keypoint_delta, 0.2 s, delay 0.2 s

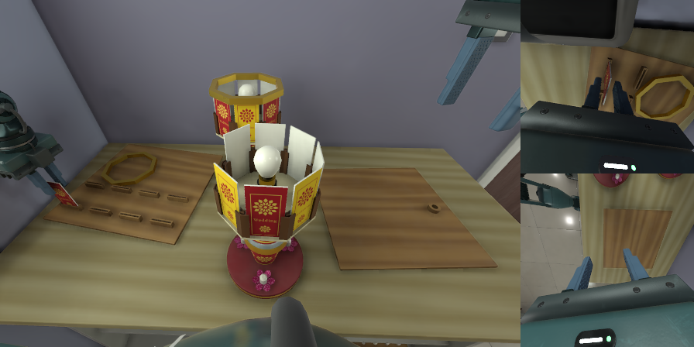R 249 109 243, 0 100 0, -27 0 96, 56. L -515 388 394, -1 100 0, 20 0 98, 22. Base. Head 6 41. Camera 482, 0 66 75, 100 0 0

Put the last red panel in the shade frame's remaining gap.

L500501499496501480505501523 B500500500 E500500
